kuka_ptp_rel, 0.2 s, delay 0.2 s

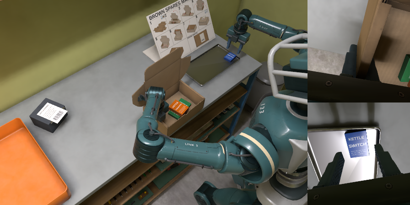R joints 79 54 -77 70 -97 90 95, 546 -405 73, 2 2 -100, -98 -18 -2, 55. L joints 109 49 -123 104 99 -70 52, 456 245 63, 0 -1 -100, 3 -100 1, 9. Torso joints 334. Base. Camera -76 727 1131, 46 -41 -79, -66 -76 1

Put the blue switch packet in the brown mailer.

R: PTP_REL {A1 -1.01, A2 -0.30, A3 -2.39, A4 -0.13, A5 0.45, A6 -3.23, A7 1.69}
L: PTP_REL {A1 0.11, A2 0.06, A3 0.03, A4 0.06, A5 0.06, A6 -0.10, A7 -0.02}
L: GRIP(4.1)
SET_torso({t1 -0.9})
